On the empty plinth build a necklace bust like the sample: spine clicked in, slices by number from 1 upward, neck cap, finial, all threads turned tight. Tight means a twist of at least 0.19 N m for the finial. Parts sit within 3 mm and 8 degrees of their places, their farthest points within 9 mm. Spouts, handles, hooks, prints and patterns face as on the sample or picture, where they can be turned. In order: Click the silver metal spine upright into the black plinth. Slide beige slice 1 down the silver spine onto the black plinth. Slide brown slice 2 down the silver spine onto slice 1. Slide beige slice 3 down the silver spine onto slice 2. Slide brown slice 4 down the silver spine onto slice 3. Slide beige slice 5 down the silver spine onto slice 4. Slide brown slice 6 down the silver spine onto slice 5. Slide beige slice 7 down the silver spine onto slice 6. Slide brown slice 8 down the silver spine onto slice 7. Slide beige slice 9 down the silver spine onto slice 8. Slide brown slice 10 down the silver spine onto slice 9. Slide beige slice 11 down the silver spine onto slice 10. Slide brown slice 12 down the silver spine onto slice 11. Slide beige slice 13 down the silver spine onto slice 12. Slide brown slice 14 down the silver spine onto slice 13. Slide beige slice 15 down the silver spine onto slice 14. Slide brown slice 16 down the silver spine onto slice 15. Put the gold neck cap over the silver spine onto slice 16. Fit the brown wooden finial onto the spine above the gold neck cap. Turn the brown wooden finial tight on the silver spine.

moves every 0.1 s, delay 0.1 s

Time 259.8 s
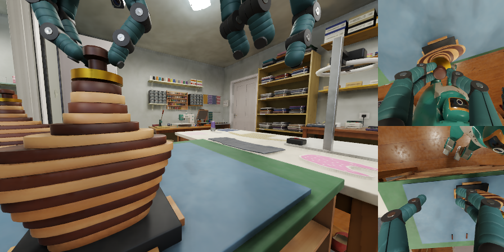C505 R525483286500600500411500454058t500462645i512537646m488537647e598436280 L476484289500600500600500503017t500517645i512484646m488482646e405448285 E500505

L501501499499559500500e501501501
L500501499499559500500e499501500
L500501499499558500500e499503501
L500501499500558500500e499501500
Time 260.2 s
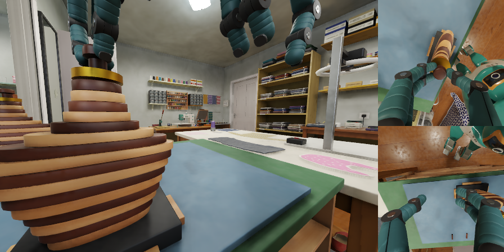C505 R525482286500600500411500455058t500462645i512537646m488537647e598436281 L476483289500600500566500425017t500517645i512484646m488482646e405448286 E500505

L499501499500557500500e500503501
L499500499499557500500e500503501
L499501500499557500500e500503501
L499501500500557500500e500501500
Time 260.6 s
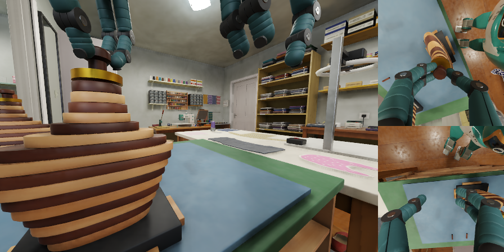C505 R525483286500600500411500454058t500462645i512537646m488537647e598436281 L475484288500600500488500401017t500517645i512484646m488482646e405449286 E500505

L499500500500558500500e500503501
L499501500499558500500
L499501500499542500500e502509504
L500500501500519500500
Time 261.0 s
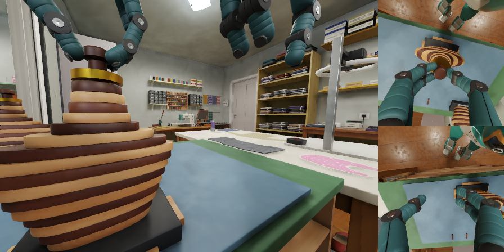C505 R525483286500600500411500454058t500462645i512537646m488537647e598436281 L475484288500600500417500444017t500518645i512484646m488482646e405451287 E500505

L500501500
hold
Lt500487495i500509497
Lt500489496i500507498m500509497
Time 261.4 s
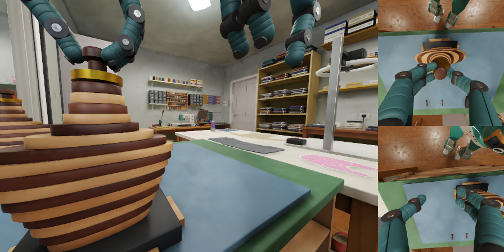C505 R525483286500600500411500454058t500462645i512537646m488537647e598436280 L475484288500600500409500458017t500518645i512484646m488482646e405452287 E500505

Lt500496499i500503499m500503499
Lt500501500i500499500m500499500
Lt500502500i500498500m500498500
Lt500503500i500497500m500497500
Lt500503500i500496500m500497500
Lt500503500m500497500
Lm500499500
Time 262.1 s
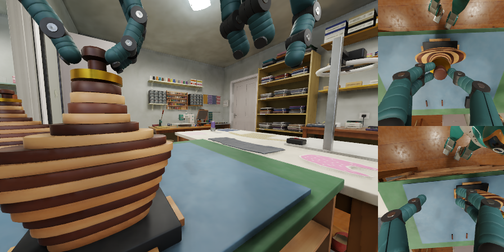C505 R525483286500600500411500454058t500462645i512537646m488537647e598436280 L475484288500600500409500458025t500522646i512480646m488479646e405452287 E500505

L500499500500497500500i500498500
L500498500500479500500e494483491
L500498500500457500500
L500498500500445500500e495480490
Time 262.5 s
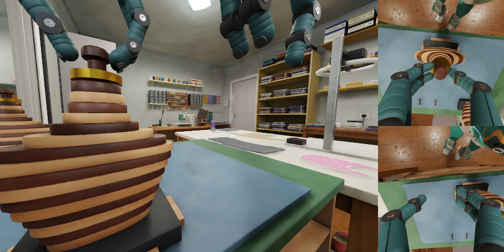C505 R525483286500600500411500454058t500462645i512537646m488537647e598436280 L475483288500600500420500440028t500523646i512478646m488478646e405449286 E500505

L501499500500443500500
L501499500501442500500
L501500500501442500500e498485491
L501500500500443500500
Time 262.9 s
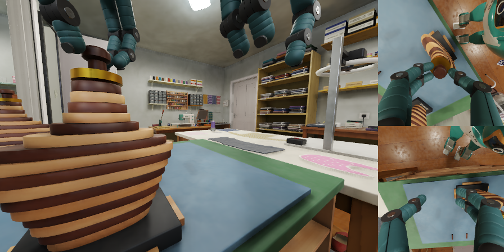C505 R525483286500600500411500454058t500462645i512537646m488537647e598436280 L475483288500600500492500400028t500523646i512478646m488478646e403442282 E500505

L501500500500442500500
L500500501500442500500e499486491
L500500501501442500500
L500500501501443500500
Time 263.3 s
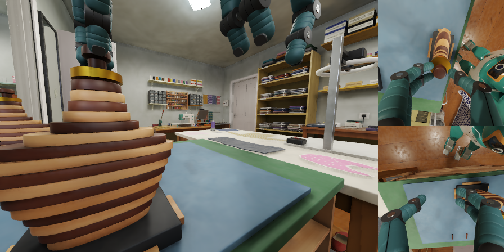C505 R525482286500600501411500455058t500462645i512537646m488537647e598436281 L475483289500600500570500429028t500523646i512478646m488478646e403436278 E500505

L500501501500443500500e500488492
L500500501500443500500
L500499501501442500500
L499500501500442500500
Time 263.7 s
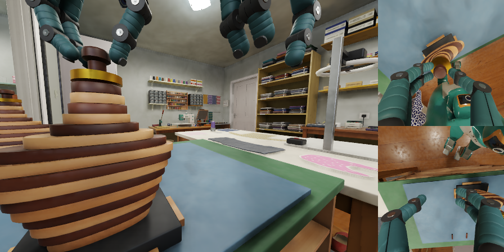C505 R525483286500600501411500454058t500462645i512537646m488537647e598436280 L476483289500600500600500505028t500523646i512478646m488478646e403431275 E500505

L499500501500443500500
L499500501500442500500
L499500500500442501500
L499500500500443501500e502487490
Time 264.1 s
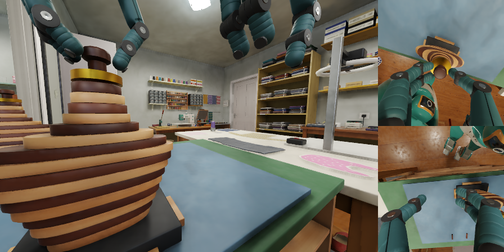C505 R525483286500600500411500454058t500462645i512537646m488537647e598436280 L475483289500600500561500579028t500523646i512478646m488478646e403428272 E500505

L499500500501443500500
L499500499501442500500
L499499499500443500500
L500500500500443500500e504487490
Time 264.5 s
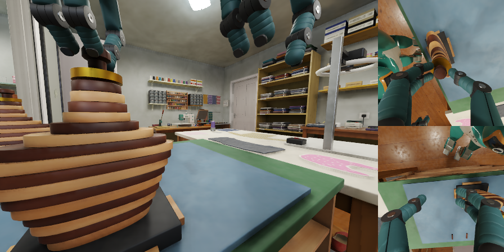C505 R525482286500600501411500454058t500462645i512537646m488537647e598436281 L475483289500600500481500598028t500523646i512478646m488478646e403422268 E500505

L500500500500443500500
L500500499500443500500
L499500499500445500500t500496500i500502501m500502501
L499500499500463501500t500494500i500504501m500504501
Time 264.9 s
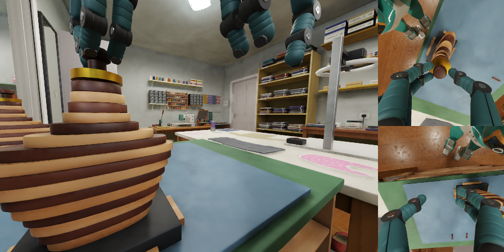C505 R525483286500600500411500454058t500462645i512537646m488537647e598436281 L475483289500600500414500551028t500523646i512478646m488478646e405418264 E500505

Li500504500m500505500
L500500500500498500500t500494500i500506500m500506500
Lt500499500i500506500m500501500
Li500502499m500500499
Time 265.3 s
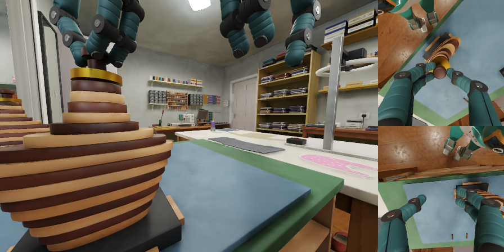C505 R525483286500600500411500454058t500462645i512537646m488537647e598436281 L474483289500600500405500531020t500518646i512482647m488481648e405416262 E500505

L500500500500500500500t500493497i500504498m500506497
Lt500488495i500507497m500510497
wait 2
L500500501500523500500e495514512
L500500502500546500500t500489496m500509497
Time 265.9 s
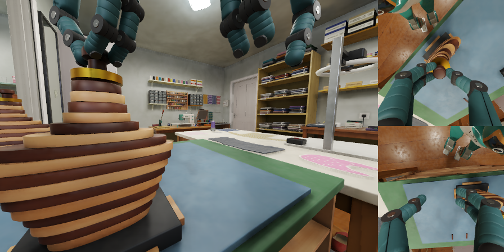C505 R525482286500600501411500454058t500462645i512537646m488537647e598436281 L474483289500600500406500535017t500517645i512483646m488481647e405416262 E500505

L500500502500555500500i500507498m500509497
L501500502500556500500t500488495i500508497m500511496
L501500502500557500500t500486495i500509497m500512496
L501500501500556500500t500486494i500510496e499510508
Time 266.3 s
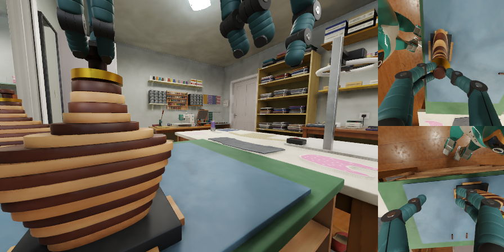C505 R525483286500600501411500454058t500462645i512537646m488537647e598436281 L475483290500600500460500592017t500517645i512484646m488481647e403423269 E500505

L501500501500556500500
L502500501500557500500m500513496
L502500501499556500500e501510509
L502500500499556500500
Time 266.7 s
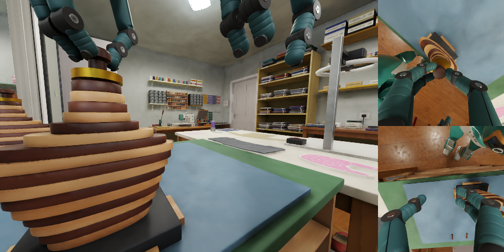C505 R525482286500600501411500454058t500462645i512537646m488537647e598436281 L475483290500600500541500591017t500516645i512484646m488481647e402428273 E500505

L502500500500556500500e501505505
L501500500500556500500
L501500499500557500500
L501500499500557499500e500511507
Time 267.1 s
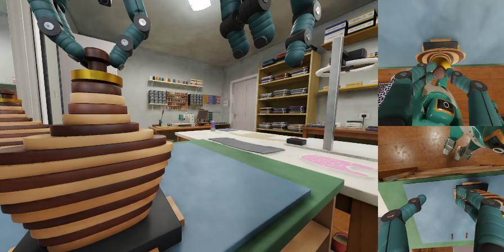C505 R525483286500600501411500454058t500462645i512537646m488537647e598436280 L476484290500600500595500531017t500516645i512484646m488481647e403432276 E500505

L501500499500556499500
L501500499500555500500
L501500499500556500500e502510507
L500500499499557500500
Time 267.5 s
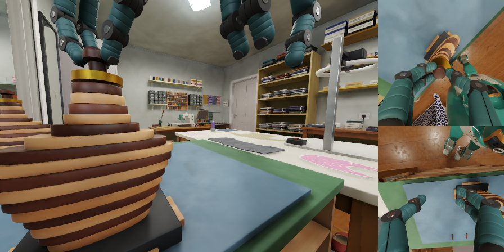C505 R525483286500600501411500454058t500462645i512537646m488537647e598436280 L476484289500600500587500451016t500516645i512484646m488481647e403437279 E500505

L500500499499556500500
L500500499500556500500
L499500499500556499500e501512506
L499500500500556500500e499508504
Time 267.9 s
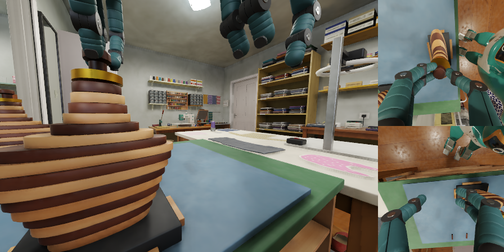C505 R525483286500600501411500454058t500462645i512537646m488537647e598436280 L476483288500600500523500403016t500516645i512484646m488482647e404443283 E500505

L499500500500556500500e500505502
L499500500499557500500e499500500
L499500500499557500500
L499500500500553500500e501508504
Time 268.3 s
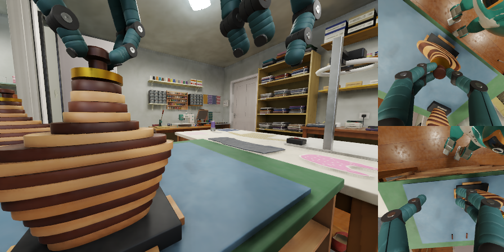C505 R525482286500600501411500455058t500462645i512537646m488537647e598436281 L475483288500600500444500417017t500517645i512484646m488482647e404445283 E500505

L500500501500533500500
L500500501500512500500
hold
hold
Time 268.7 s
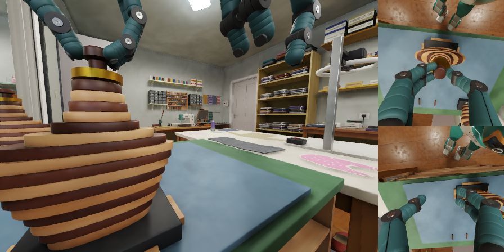C505 R525482286500600501411500454058t500462645i512537646m488537647e598436281 L475483288500600500416500446017t500517645i512485646m488482647e404447285 E500505

Lt500489496i500506498m500509497
Lt500496499i500502499m500503499
Lt500501500i500499500m500499500
Lt500502500i500498500m500498500
Lt500503500i500497500m500497500
Lt500503500i500496500m500496500
Lt500503499i500496500
Li500498500
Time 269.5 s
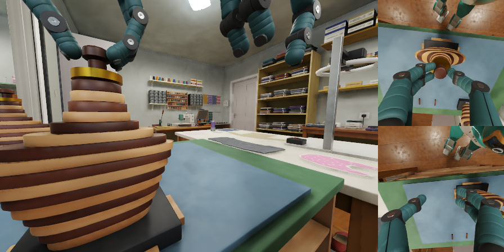C505 R525482286500600500411500454058t500462645i512537646m488537647e598436281 L475483289500600500416500446024t500521646i512481646m488479647e404447285 E500505

Lt500502500i500498501
hold
L500500499500496500500i500499500m500501499
L500500499500477500500m500501500
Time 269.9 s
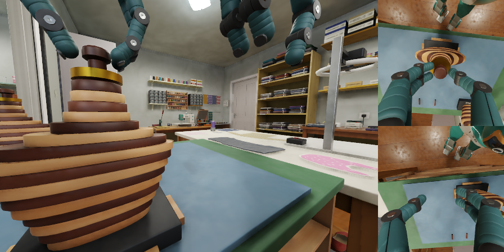C505 R525482286500600500411500454058t500462645i512537646m488537647e598436281 L475483288500600500416500446029t500523646i512478647m488477647e404447285 E500505

L500500500500456500500
L501500500500446500500i500499500e498486493
L501500500500443500500
L501500500500443500500e498485491
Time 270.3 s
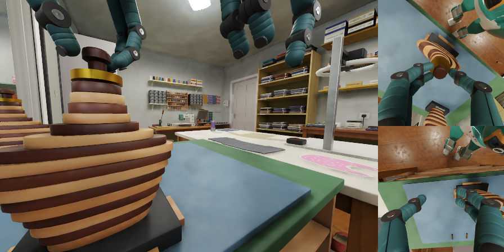C505 R525483285500600501411500454058t500462645i512537646m488537647e598437280 L475484288500600500465500406029t500524646i512478646m488478647e403444283 E500505

L500501500500444500500
L501499501500444500500
L501498501501443500500e499485491
L500500501500443500500
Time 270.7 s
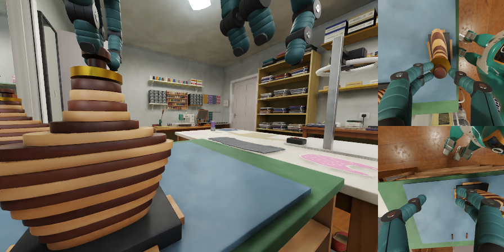C505 R525482286500600501411500454058t500462645i512537646m488537647e598436281 L476483289500600500546500411029t500524646i512478646m488478647e403438280 E500505

L500500500500444500500
L500501501500443500500e500488492
L500500501501443500500
L500499501501443500500e501487491
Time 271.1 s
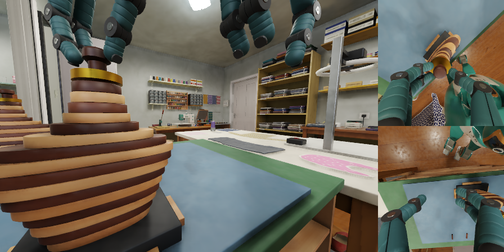C505 R525483286500600500411500454058t500462645i512537646m488537647e598436280 L476483289500600500597500474029t500524646i512478646m488478647e403433276 E500505

L500500501500443500500
L499500501500444500500e501488491
L499500501500444500500
L499500500500444500500
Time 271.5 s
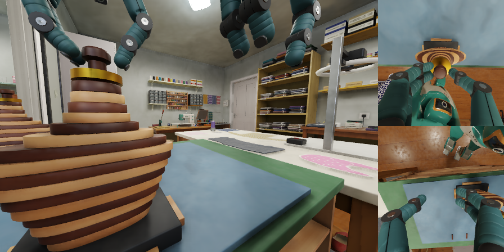C505 R525483286500600500411500454058t500462645i512537646m488537647e598436280 L475483289500600500584500555029t500524646i512478646m488478647e403428272 E500505

L499500500500444500500e503488491
L499500500500443501500
L499500500500443501500
L499500500500443500500e503488490
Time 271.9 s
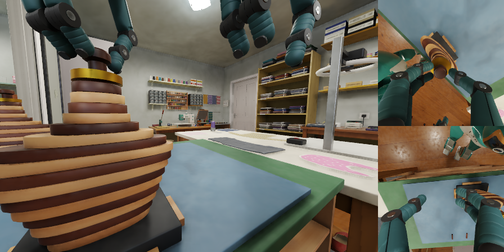C505 R525483286500600500411500454058t500462645i512537646m488537647e598436280 L475483289500600500515500599029t500524646i512478646m488478647e403423269 E500505

L499500499501444500500e501492492
L499500499501443500500
L499500499500443500500e499502501
L500499499500444500500
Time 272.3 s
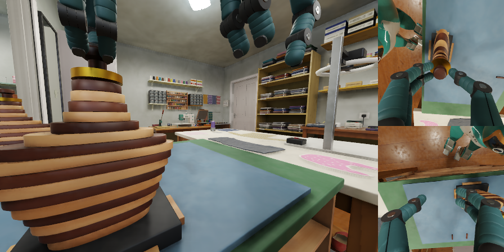C505 R525482286500600500411500454058t500462645i512537646m488537647e598436281 L475483289500600500437500578029t500524646i512478646m488478647e404419265 E500505

L500501500500447500500t500495500i500504500m500505500
L500500500500466500500m500506500
L500500499500488500500t500495500i500504500m500506500
L500500500t500495500i500504500m500503499
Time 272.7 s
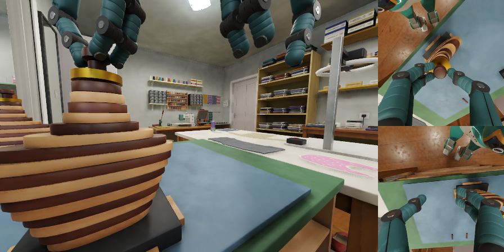C505 R525483286500600500411500454058t500462645i512537646m488537647e598436281 L475483289500600500404500528022t500520646i512481646m488481647e404418264 E500505

Lt500499500i500504500m500501499
Li500504500
Lt500495498i500502499m500505498
Lt500490496i500505498m500509497
Lt500488495i500506497m500510497
Lt500489496
Li500506498
hold
Lt500489496i500507498
L500500500500504500500m500510497
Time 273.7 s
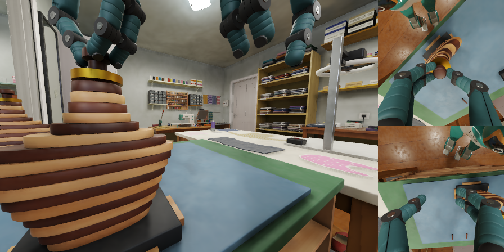C505 R525483286500600500411500454058t500462645i512537646m488537647e598436280 L475483289500600500404500528018t500517645i512483646m488482646e404418264 E500505

L500500500500523500500
L500500501500544500500t500488496
L500500501500555500500e497511509
L500500501500557500500i500508498m500511497
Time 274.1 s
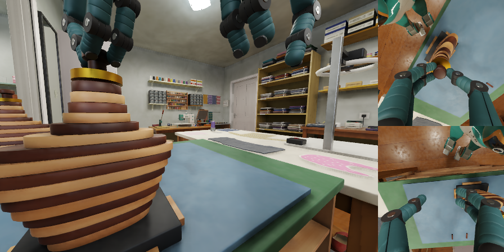C505 R525483286500600500411500454058t500462645i512537646m488537647e598436280 L475483289500600500418500557017t500517645i512484646m488482646e404420266 E500505

L501500501500557500500t500487495i500508497
L501500501499556500500t500486494i500509497m500512496e499510509
L501500500499557500500
L501500500500557500500
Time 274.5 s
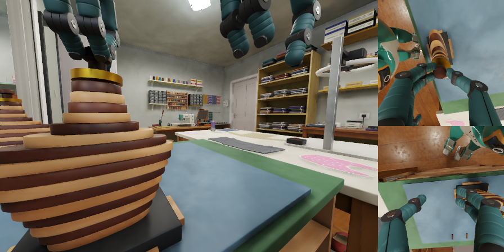C505 R525483286500600500411500455058t500462645i512537646m488537647e598436280 L475483289500600500488500599017t500517645i512484646m488482647e403425270 E500505

L501500500500557500500e501511509
L502500499500557500500
L501500499500558500500
L501500499500557500500e500510507
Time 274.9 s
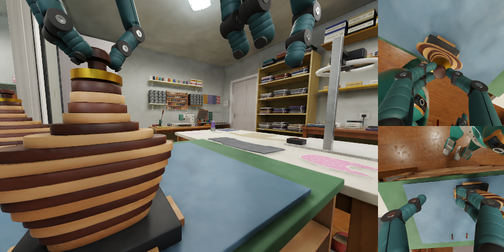C505 R525483286500600500411500454058t500462645i512537646m488537647e598436280 L475483289500600500566500575017t500517645i512484646m488482647e403430274 E500505

L501500499500557500500
L501500499499557500500
L500500499499557500500e500512508
L500500499500557499500
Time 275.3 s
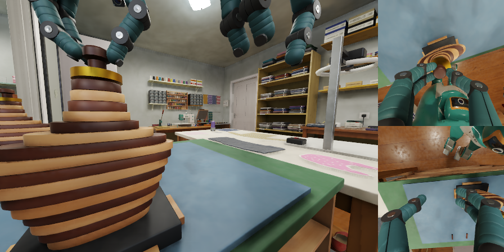C505 R525482286500600501411500454058t500462645i512537646m488537647e598436281 L476483289500600500600500501017t500517645i512484646m488482647e403435278 E500505

L500500498500556499500
L500500498500557500500e500512507
L500500499500557500500
L499500499499557500500
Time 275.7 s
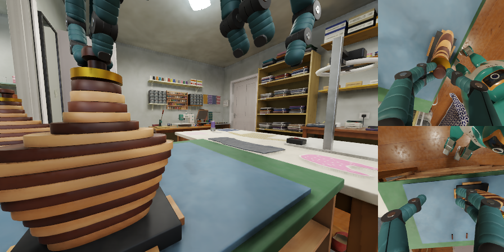C505 R525482286500600500411500454058t500462645i512537646m488537647e598436280 L476483289500600500567500426017t500517645i512484646m488482647e403440281 E500505

L499500499499557500500e502511507
L499500500500557500500e500502501
L499500500500557500500e500501500
L499500500500556500500e499499500
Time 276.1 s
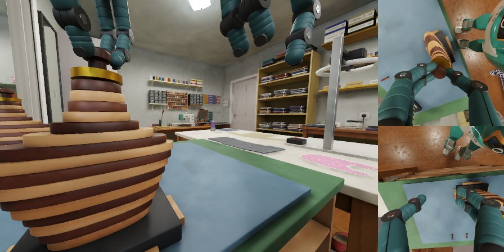C505 R525482286500600500411500455058t500462645i512537646m488537647e598436280 L475483288500600500489500401017t500517645i512484646m488482647e404444283 E500505

L499500500499556500500e500503501
L499500500499553500500
L500500500500534500500
L500500500500513500500
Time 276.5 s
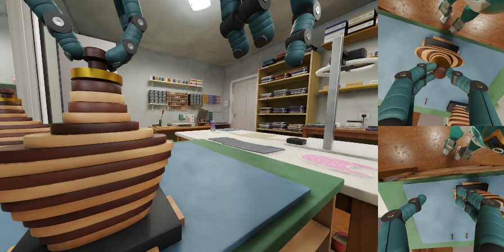C505 R525483286500600500411500454058t500462645i512537646m488537647e598436281 L475483288500600500420500439017t500517645i512484646m488482647e404447284 E500505

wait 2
Lt500490496i500507497m500509497
Lt500497499i500502499m500503499
Lt500501500i500499500m500499500
Lt500502500i500498500m500498500
Lt500503500i500497500m500497500
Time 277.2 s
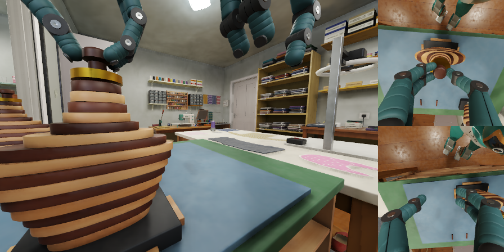C505 R525482286500600500411500454058t500462645i512537646m488537647e598436281 L475483288500600500414500449020t500519646i512483646m488481647e404448285 E500505

Lt500504500i500496500m500496500
hold
Lm500498500
L500500500500496500500t500501500
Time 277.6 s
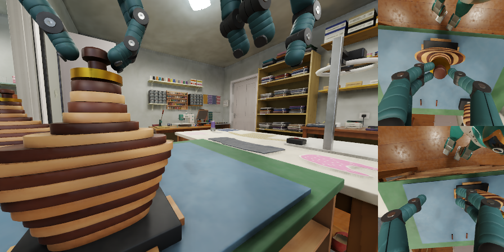C505 R525482286500600500411500454058t500462645i512537646m488537647e598436281 L475483288500600500414500449027t500523646i512479646m488477647e404448285 E500505

L501500500500477500500i500499501e498490495
L501500500500455500500
L501500500500445500500
L500500501500443500500m500501500
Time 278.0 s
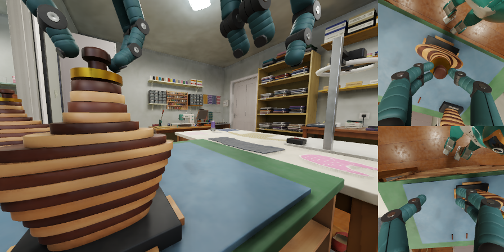C505 R525482286500600500411500454058t500462645i512537646m488537647e598436281 L475484288500600500444500417029t500523646i512478647m488477647e403444283 E500505

L500500501501444500500e498485491
L501500500500443500500
L501499500500443500500
L500500501500443500500e501487492
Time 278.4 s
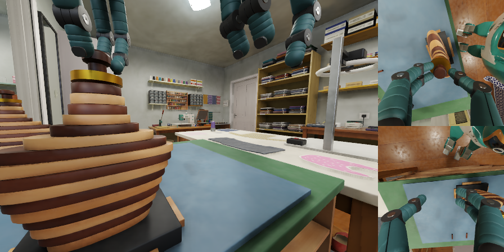C505 R525483286500600501411500454058t500462645i512537646m488537647e598436280 L476484288500600500524500403028t500523646i512478647m488478647e403439280 E500505

L500500501500443500500
L501500501500443500500
L501499501501444500500e501487492
L500500501501443501500
